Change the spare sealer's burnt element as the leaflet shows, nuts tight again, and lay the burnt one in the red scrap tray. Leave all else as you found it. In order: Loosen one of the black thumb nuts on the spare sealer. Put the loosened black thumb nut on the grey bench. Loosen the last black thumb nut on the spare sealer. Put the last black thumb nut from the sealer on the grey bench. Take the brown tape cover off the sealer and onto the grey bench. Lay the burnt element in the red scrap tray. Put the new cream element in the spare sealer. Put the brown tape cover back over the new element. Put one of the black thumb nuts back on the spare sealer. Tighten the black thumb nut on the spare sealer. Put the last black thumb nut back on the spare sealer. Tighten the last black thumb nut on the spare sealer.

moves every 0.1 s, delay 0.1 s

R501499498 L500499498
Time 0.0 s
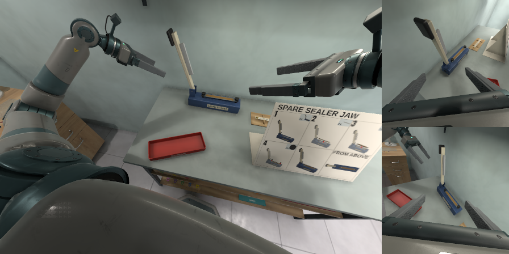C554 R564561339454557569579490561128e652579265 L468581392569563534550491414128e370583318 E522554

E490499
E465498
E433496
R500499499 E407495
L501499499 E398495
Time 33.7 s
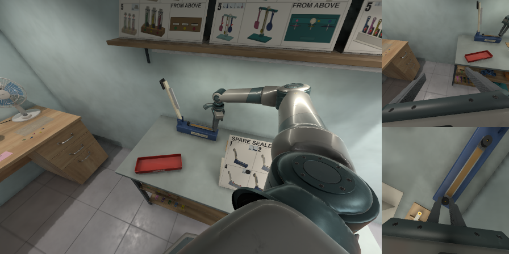C543 R547662415500600500484500599023e605566359 L357599270508563577600491497128e370601148 E464543

R501499500500426500500e499499500
R500499500500425501500
R500499500500424501500
R500499500500424501500
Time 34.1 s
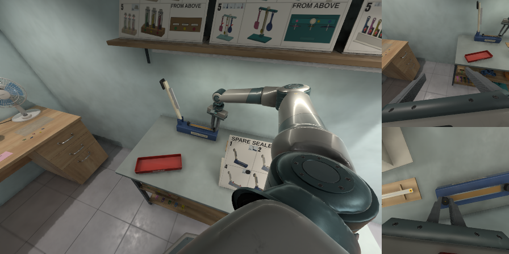C543 R547662415500600500418500557023e605566359 L357600270508563577600491497128e371601148 E464543

R500499500501424500500e497498502
R500499500501424501500
R500499500501424501500
R500499500501425501500
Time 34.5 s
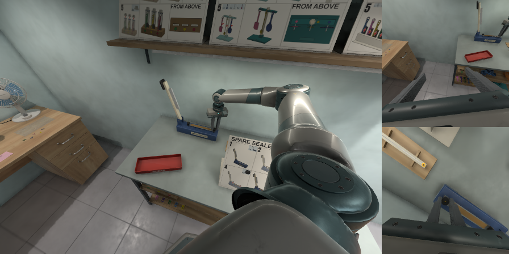C543 R547663415500600499403500477023e605566359 L357600270508563577600491497128e371601148 E464543

R500499500500425501500
R500499500500425501500e499498501
R500499500500425501500
R500499500500425501500
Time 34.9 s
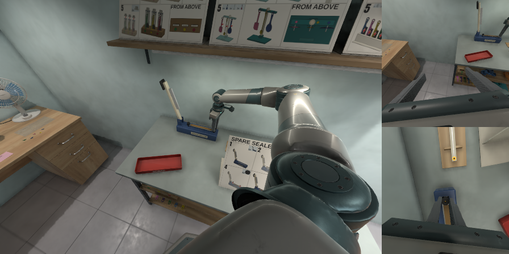C543 R547663415500600500452500412023e605566359 L357600270508563577600491497128e371601148 E464543

R500499500500425501500
R500499500500425501500
R500499500500425501500e498500501
R500499500500425501500
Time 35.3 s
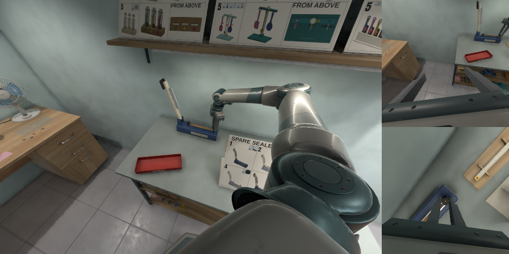C543 R548662415500600500533500405023e605566359 L357599270508563577600491497128e370601148 E464543

R500499500500425500500
R500499500500425500500e498498501
R500499500501425500500
R500499500500426501500
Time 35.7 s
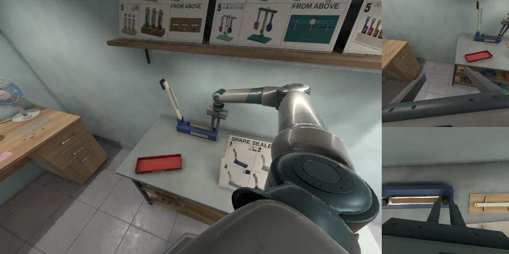C543 R547663415500600499592500461023e605566359 L357600270508563577600491497128e371601148 E464543

R500499499500433501500
R500499499500442501500
R500499499500461501500
hold
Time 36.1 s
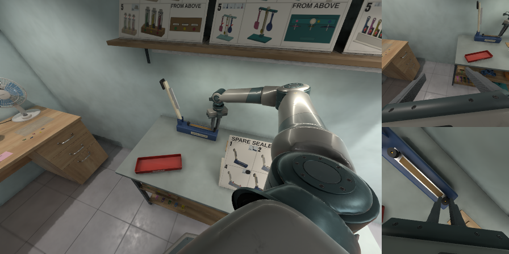C543 R547662415500600499594500535023e605566359 L357600270508563577600491497128e371601148 E464543

hold
hold
hold
hold
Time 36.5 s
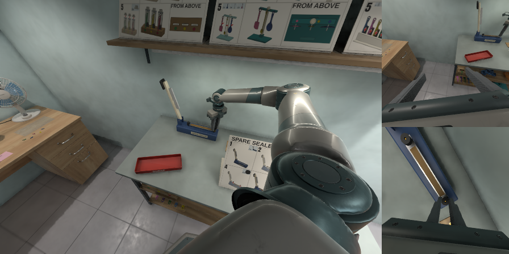C543 R547662415500600499586500552023e605566359 L357600270508563577600491497128e371601148 E464543

R500499500500500501515
R500499500500500501509
hold
hold
R501499499501512500500e499497501
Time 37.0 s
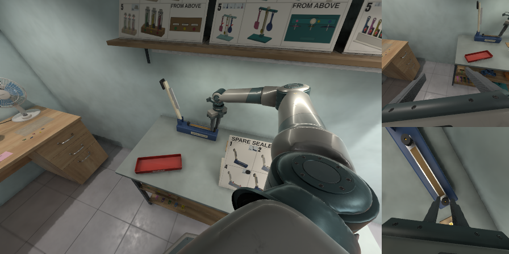C543 R547662415500600499586500552032e605566359 L357600270508563577600491497128e371601148 E464543

R501499499500534500500
R500499499500556500500
R500499498500569500500
R500499498500574500500e497500502
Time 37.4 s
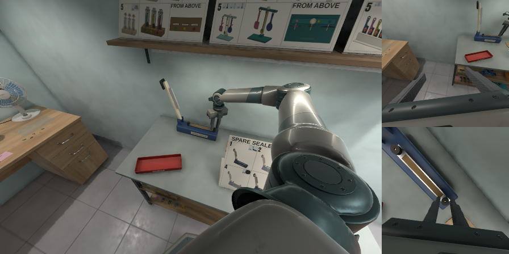C543 R547662415500600500597500526032e605565359 L357600270508563577600491497128e371601148 E464543

R501499498500575499500
R501499499500575500500
R500499499500575500500
R501499499500575500500e499500501
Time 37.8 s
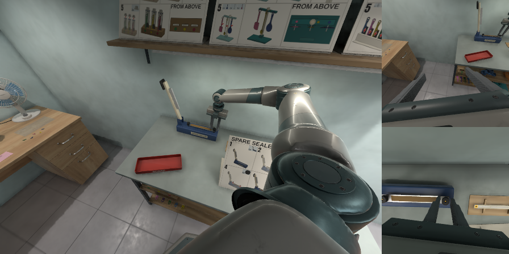C543 R547663415500600500585500447032e605566359 L357600270508563577600491497128e371601148 E464543

R500499500500575500500
R500499500500574500500
R500499499500574500500
R500499499500575500500e498499501
